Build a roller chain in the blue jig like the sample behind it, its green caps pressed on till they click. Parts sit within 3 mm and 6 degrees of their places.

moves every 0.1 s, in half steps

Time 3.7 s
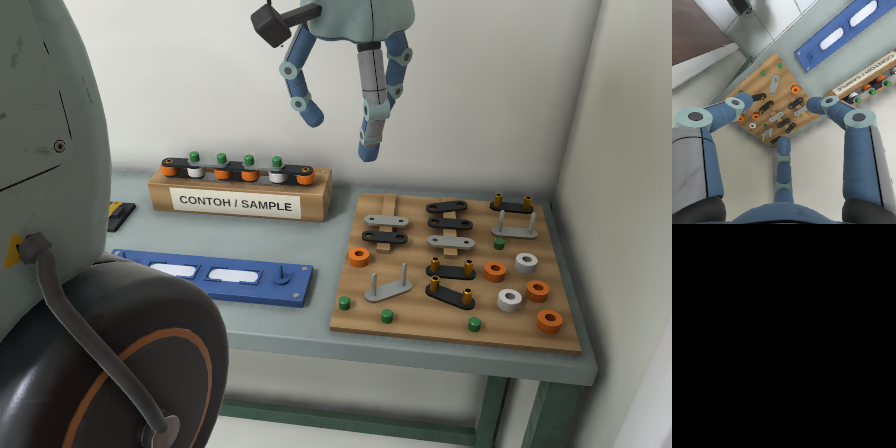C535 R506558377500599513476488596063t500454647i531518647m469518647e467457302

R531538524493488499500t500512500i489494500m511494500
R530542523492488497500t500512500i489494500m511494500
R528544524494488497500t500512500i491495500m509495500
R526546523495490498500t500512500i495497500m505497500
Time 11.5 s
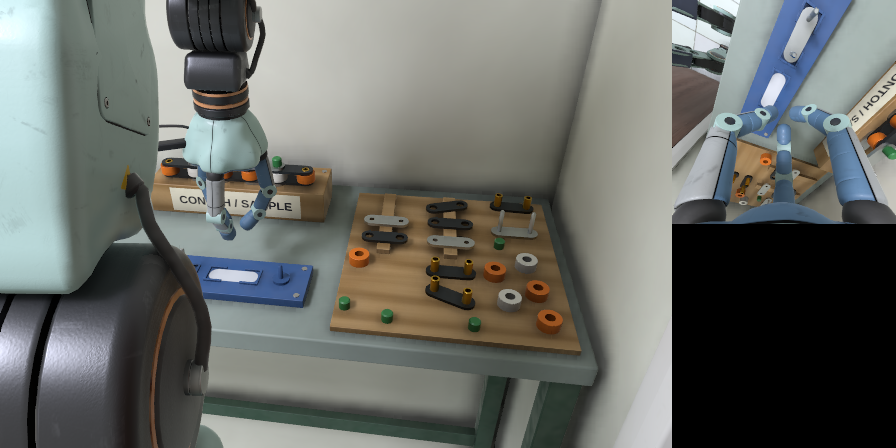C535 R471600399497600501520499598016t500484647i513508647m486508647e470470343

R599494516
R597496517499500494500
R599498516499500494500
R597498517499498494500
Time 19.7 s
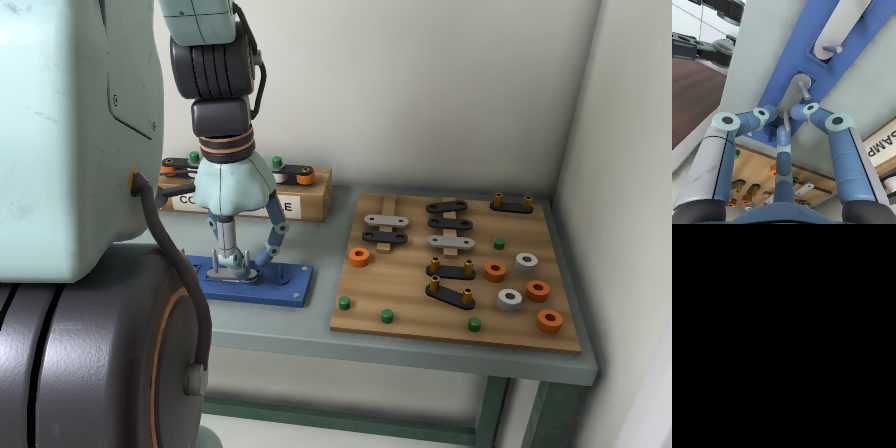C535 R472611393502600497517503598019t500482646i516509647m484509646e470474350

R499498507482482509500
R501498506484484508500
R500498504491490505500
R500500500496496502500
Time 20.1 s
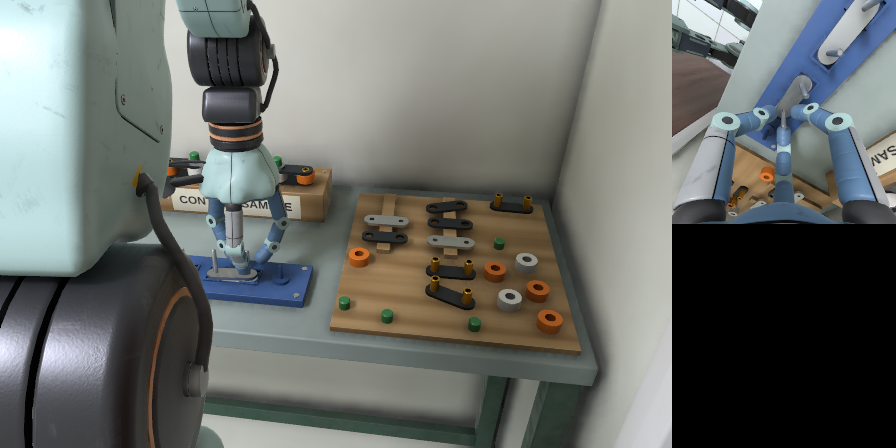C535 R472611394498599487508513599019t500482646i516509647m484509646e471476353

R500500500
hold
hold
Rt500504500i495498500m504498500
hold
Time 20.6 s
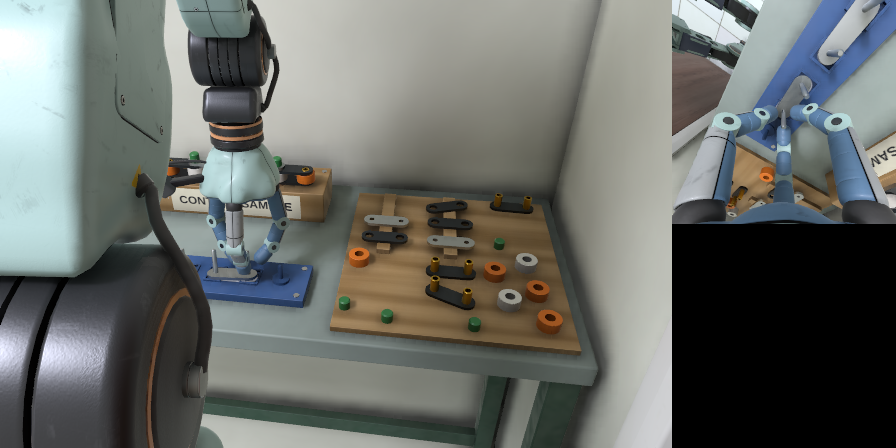C535 R472611394498599487507513599016t500484646i514508647m486508646e471476353

Rt500504500i495497499
Rt500504500i495497499m504498500
Rt500504500i496497500m504498500
Rt500504500i496498500m504498500
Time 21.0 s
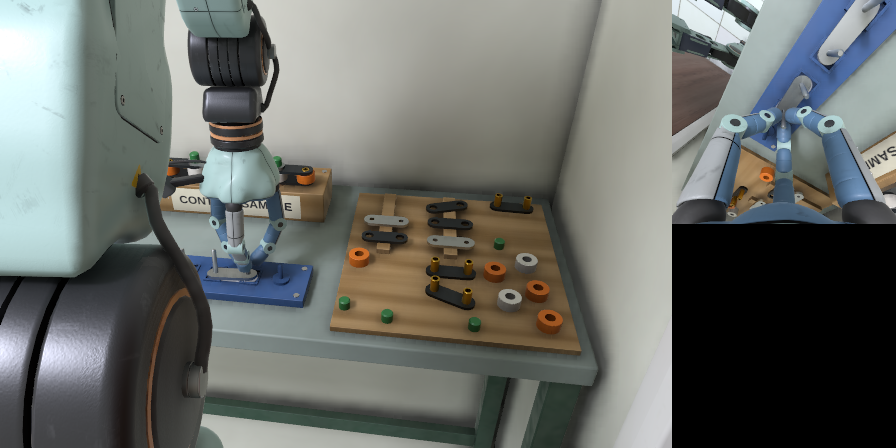C535 R472611394498599487507513599005t500489646i508505647m490506646e471476353

Rt500504500i496498500m504498500
Rt500500499i499500500m501500500
Rt500507496i490494494m509495494
Rt500514492i482489487m518489487
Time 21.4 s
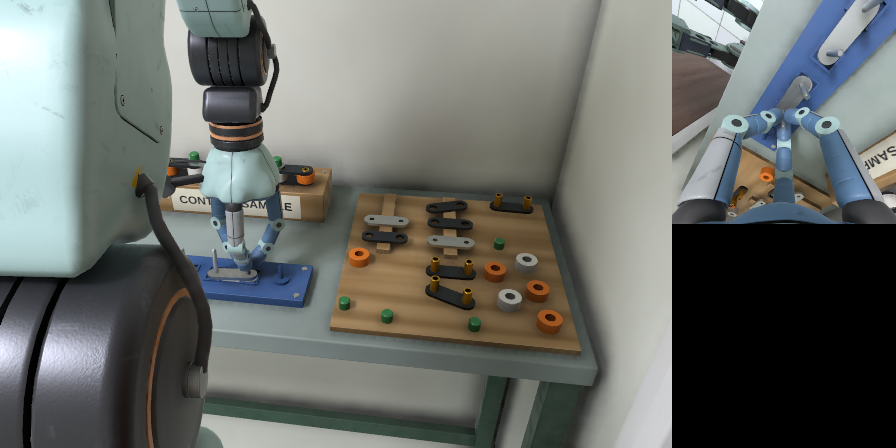C535 R472611394498599487507513599001t500491646i507504646m492505646e471476353

Rt500519488i476486480m524486481
Ri477487482
R500498500t500518489m522487483
R500494500i478487483
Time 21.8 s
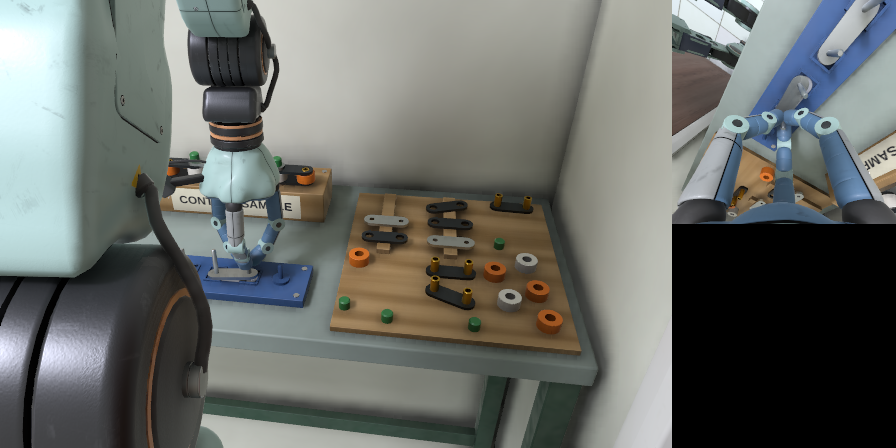C535 R472610394498599487507513599000t500492645i505504645m493505646e471476353

R499490498504502500500
R500492496511506499500
R501494493514510497500
R501494493516512496500
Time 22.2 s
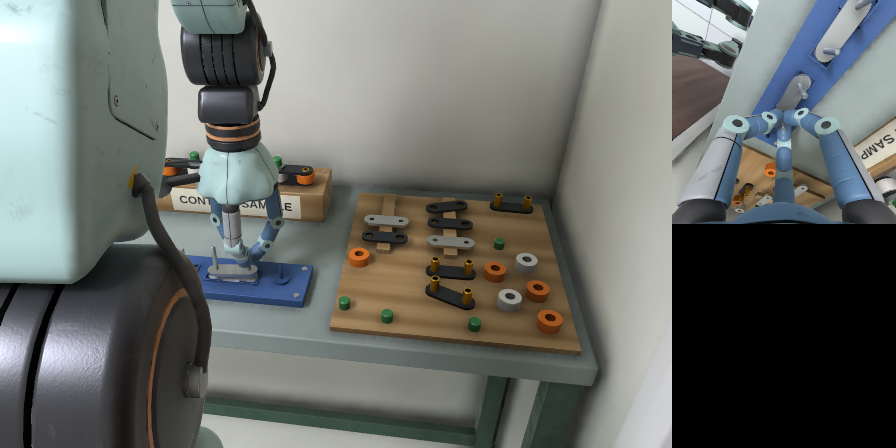C535 R472609393499600496513505599000t500492645i506503646m493505646e471474349

R500496496514508497500
hold
hold
hold
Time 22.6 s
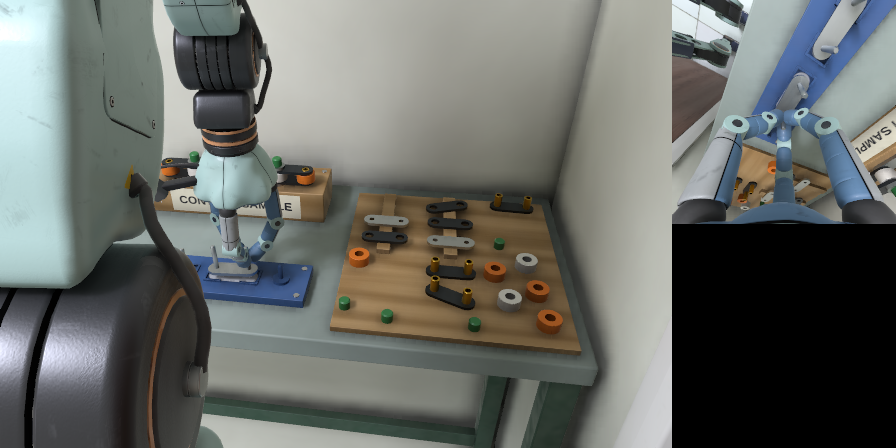C535 R472608393500600500515500599000t500492645i506503646m493505646e471472347

R498504501504504503500
R498508501505508506500
R500508500
R502508499
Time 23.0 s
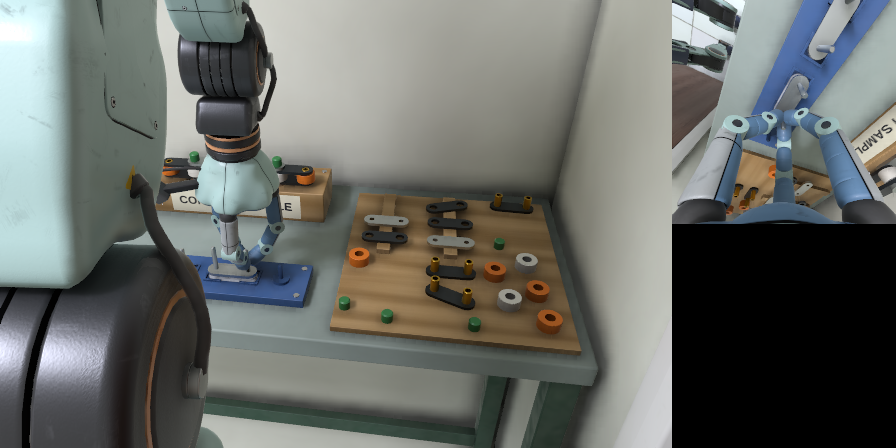C535 R472610393498600503519498598000t500492645i506503646m493505646e471472347

R500508500
R500506500
R500504500m522486483
hold
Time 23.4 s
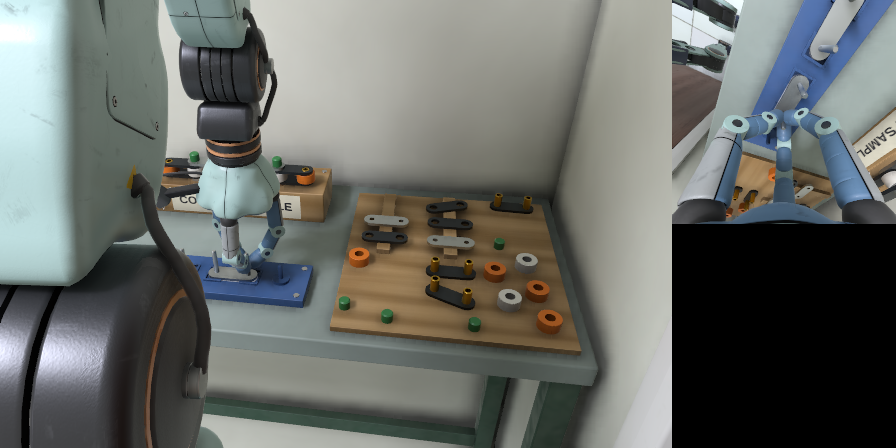C535 R472611393498600503519498598000t500492645i506503645m492504646e471473348

hold
hold
Rt500509495i488493492m512492492
Rt500501500i499500500m501500500
Rt500498500i502501500m498501500
Rt500496500i503502500m497502500
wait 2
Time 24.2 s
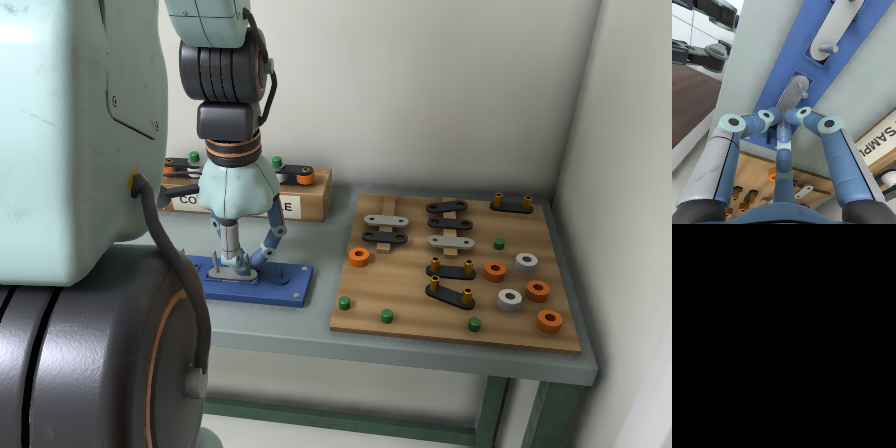C535 R472611393498600503519498598007t500488646i508505646m490506646e471473348

Ri503502500m499501500
Rt500499500i503502500m498501500
R502490499t500498501i503502501m498501501
R504472498
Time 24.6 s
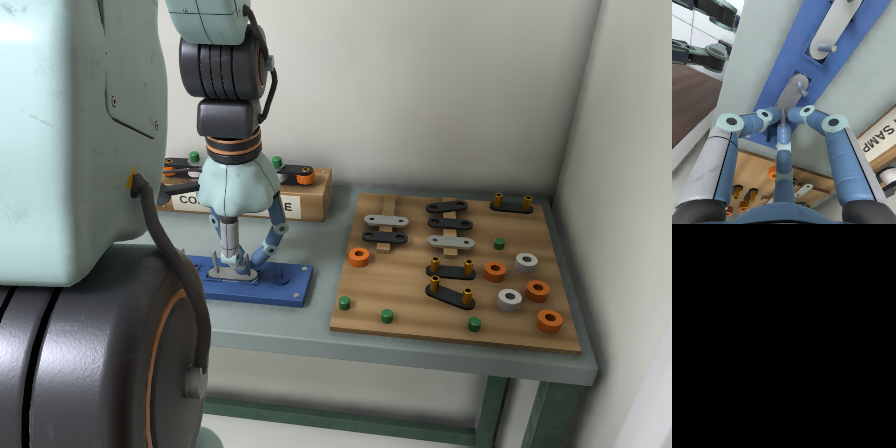C535 R472609393498600503519498598012t500486646i512507646m488507646e471473348

R524460494500504500500t500494501i506503501m495503501
R561458488500512500500
R593466483499516498500m496502500
R602478480497516499500t500498500i502501500
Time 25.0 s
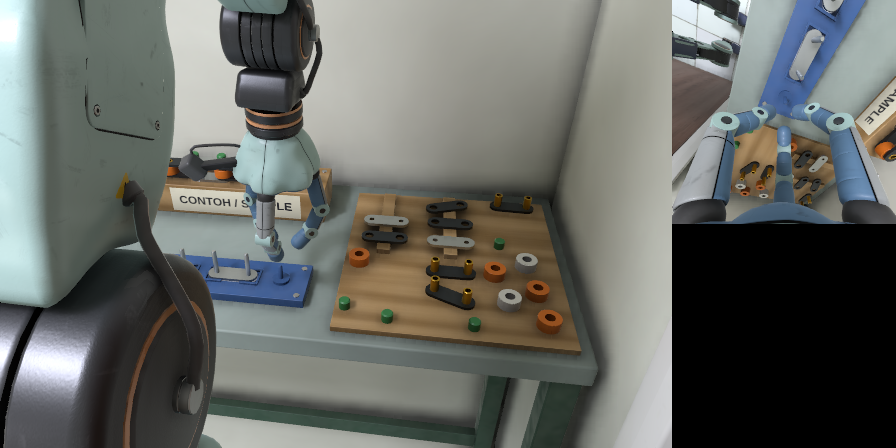C535 R487601390498600503527498596023t500481647i517510647m483510647e476468340

R605486481497518499500
R605494481498518496500
R607500480498518496500
R607504480499518498500
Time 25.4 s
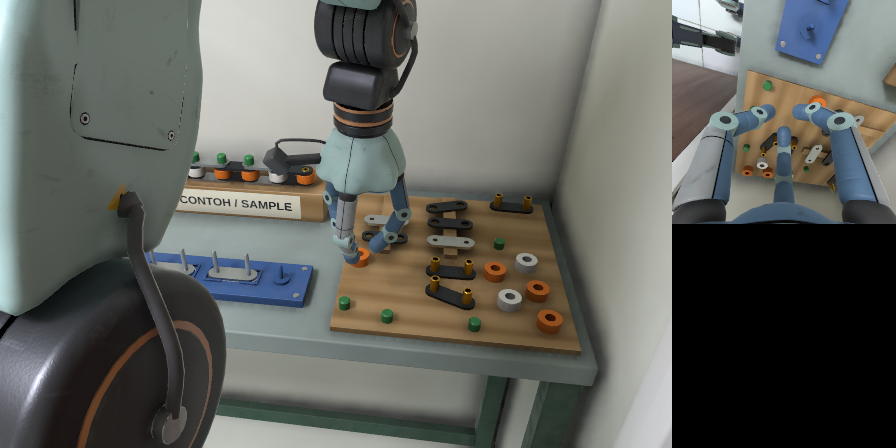C535 R510600385499600502540499592024t500480647i517510647m483510647e484468338

R609508479499518498500
R605512481498518496500
R599520482496516497500
R586528484498514496500
